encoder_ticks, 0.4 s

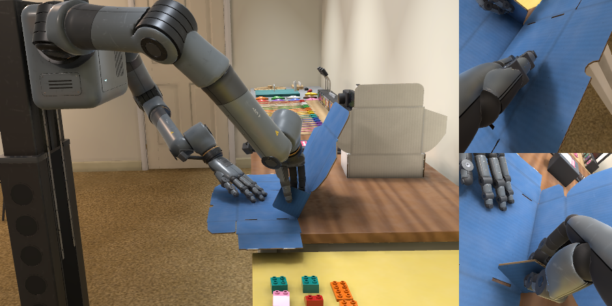R joints 81 49 -122 79 -6 23 77, 575 -89 844, 7 -1 -100, 18 98 0, 0, tips 16 38 123, 24 52 124, 6 54 124, -13 56 121. L joints 5 48 -61 114 -4 -40 48, 413 87 763, 7 -3 -100, -84 54 -8, 28, tips 58 -103 74, 33 -142 97, 6 -153 101, -22 -145 97. Torso joints 709. Base. Camera 511 -1220 1247, -7 97 -25, 100 6 -4
2973,2600,659,2946,1978,2306,2924,0,16,38,123,24,52,124,6,54,124,-13,56,121,2108,2599,1353,3340,1999,1593,2592,28,58,-103,74,33,-142,97,6,-153,101,-22,-145,97,709,0,0,2048

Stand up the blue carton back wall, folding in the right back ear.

2920,2651,695,3123,1900,1973,2907,0,18,54,117,23,42,120,6,50,122,-14,54,120,2143,2598,1328,3329,2069,1552,2574,13,58,-103,74,33,-142,96,6,-124,124,-22,-145,97,708,0,0,2048
